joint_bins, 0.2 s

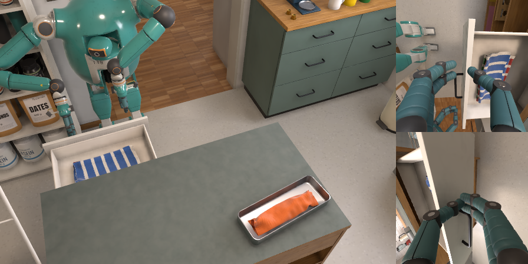R joints 30 71 -59 137 11 -70 -97, 376 -259 807, 62 1 -78, -78 -1 -62, 0, tips 0 -4 145, 12 5 146, -12 6 146. L joints 117 35 -110 109 -82 55 90, 392 20 905, 8 0 -100, 100 -1 8, 20, tips 0 19 145, 12 -18 147, -12 -18 146. Torso joints 481. Base. Camera 1640 -44 2101, -62 22 -76, 34 94 -1

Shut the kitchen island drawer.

110 119 124 118 77 139 141 0 128 128 128 128 128 128 128 128 128 128 128 128 128 128 128 128 41 128 128 128 128 128 128 128 128 128 128 128 128 128
